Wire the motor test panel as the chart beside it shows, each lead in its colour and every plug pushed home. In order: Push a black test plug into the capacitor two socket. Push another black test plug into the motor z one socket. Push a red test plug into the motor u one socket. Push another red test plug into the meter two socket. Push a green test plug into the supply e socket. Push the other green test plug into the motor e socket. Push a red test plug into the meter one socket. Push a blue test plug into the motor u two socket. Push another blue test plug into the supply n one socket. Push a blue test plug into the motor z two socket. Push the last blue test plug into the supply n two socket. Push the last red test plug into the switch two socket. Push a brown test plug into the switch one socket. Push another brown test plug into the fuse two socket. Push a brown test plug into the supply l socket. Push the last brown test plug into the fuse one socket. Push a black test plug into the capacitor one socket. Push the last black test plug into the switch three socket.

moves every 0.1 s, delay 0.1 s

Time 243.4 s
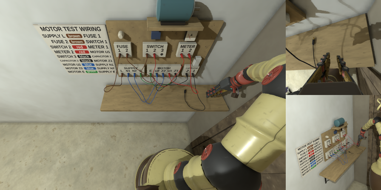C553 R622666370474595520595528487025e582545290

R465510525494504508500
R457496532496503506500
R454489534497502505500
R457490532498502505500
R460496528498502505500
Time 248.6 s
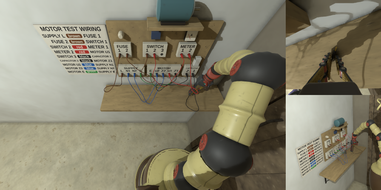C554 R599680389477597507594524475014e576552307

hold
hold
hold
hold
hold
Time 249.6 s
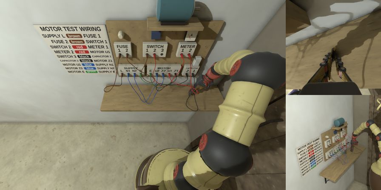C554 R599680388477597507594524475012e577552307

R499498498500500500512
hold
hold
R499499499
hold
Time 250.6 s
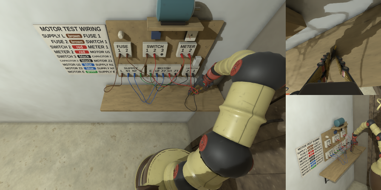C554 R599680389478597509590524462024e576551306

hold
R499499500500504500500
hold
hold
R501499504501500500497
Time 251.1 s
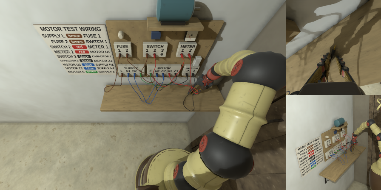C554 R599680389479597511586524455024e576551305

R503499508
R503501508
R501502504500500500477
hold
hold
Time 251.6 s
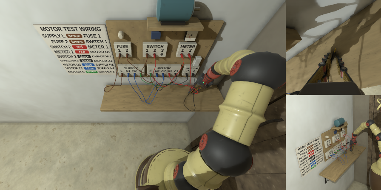C554 R601680392479597511586524455014e577552307

R498501499
hold
hold
hold
hold
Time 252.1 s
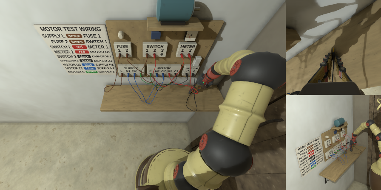C554 R600680392479597511586524455012e577552307

R503492495
R509482490501499501500
R517467483
R522458477
R523455472500500501500
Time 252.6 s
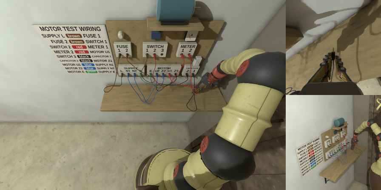C554 R607670386478597513586526456012e577547299

R521457469
R515458467500499502500
R507456466501499503500
R495455467502498504500
R484456468503498505500
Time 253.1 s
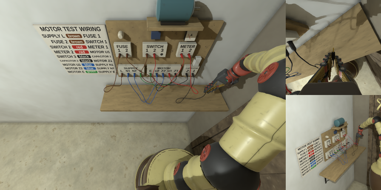C554 R612648370473595515585530458012e573538283

R473458472503498507500
R466461476504497508500
R460464480504497508500
R455467483505497509500
R451469486505497509500
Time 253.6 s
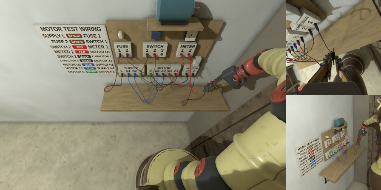C553 R595630359462590521582544464012e561531266

R450471487505497509500
R449472490506497510500
R448473493506497510500
R448474496506497510500
R448474500507497510500
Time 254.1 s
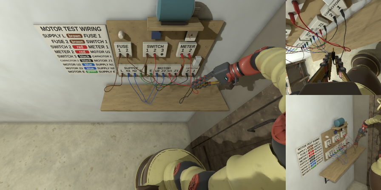C553 R570616355448581528576559473012e550529253

R448474505508497511500
R449475510508497512500
R451478518508497512500
R454479525509497512500
R459482533509497512500
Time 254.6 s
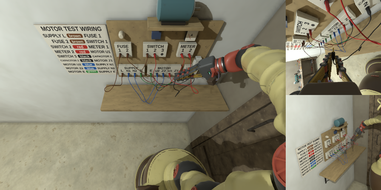C553 R545605362433566534565574485012e548529248

R465485539509498511500
R471490543509498510500e512500532
R477493544508499509500e512501536
R484498540506499508500e511504536
R490502533505500506500e509506532
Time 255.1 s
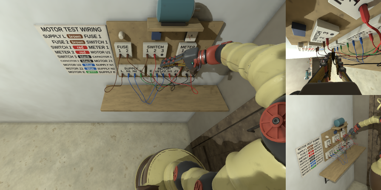C553 R530602383422550539553585498012e553530263

R495503523e507505524
R498501514502501502500e504503516
R499499506e503502509
Re502502505
hold
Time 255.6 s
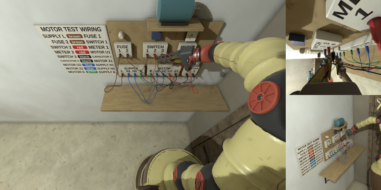C553 R529603390421546541550587500012e555532269

R500499499
hold
hold
hold
R501499499
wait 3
R501499503502499500500
R502501507504498499500
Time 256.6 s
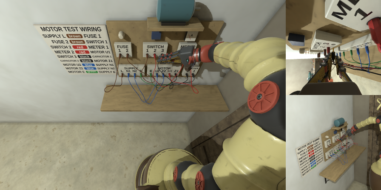C553 R529603391421546541550587501012e555532270

R502501508
R501499505
R500498502
R500497502
R502497502
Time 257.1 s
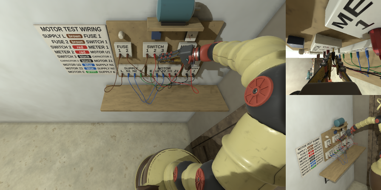C553 R529604394421545541551586504012e556533273

R504496501
R506495500
R507494500
R508494500
R509494501
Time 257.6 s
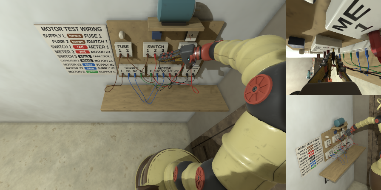C553 R531603394420546539551586503012e557533274

R508494503
R508494504
R505496505
R503497505
R501498506
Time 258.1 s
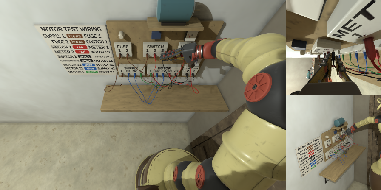C553 R533602395420545540551586504012e557533275

R501498508
R501498510
R501498509
R501498508
R500498507
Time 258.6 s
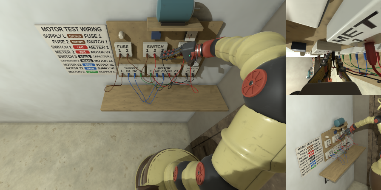C553 R533602398420546539551586504012e558534279

R500498504
R500498502
R500498501
hold
hold
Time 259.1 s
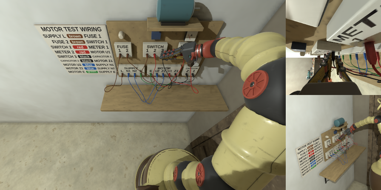C553 R533602397420546540551586503012e557533277

R500498501501501500515
R500498501501501500509
hold
hold
hold
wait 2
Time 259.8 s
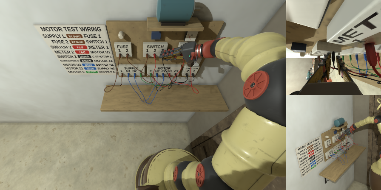C553 R533602397420545540551586504020e557533276

hold
R504497496
R509493491
R516489480500500500504
R522485466
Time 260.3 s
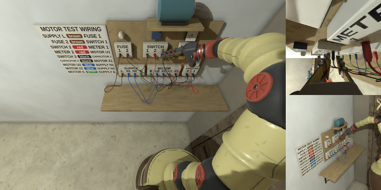C554 R536600393421545541551586504021e557532272

R520485454
R511485446
R501487443500499500500
R495488442
R494489443
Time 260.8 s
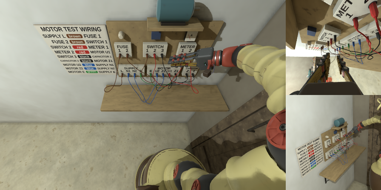C553 R541593368421544542550586504025e549529251

R494491445
R496494454
R498497467
R500498481
hold
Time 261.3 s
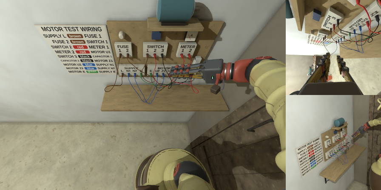C553 R540591348421545541551586504025e539531236

hold
hold
hold
hold
hold
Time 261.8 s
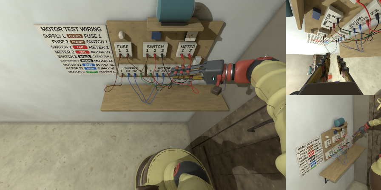C553 R539591348420545541551586504025e539531236

R501498498
hold
hold
hold
hold
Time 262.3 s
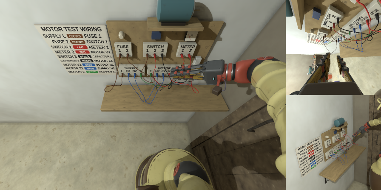C553 R540591347420545540551586504025e539531236

done
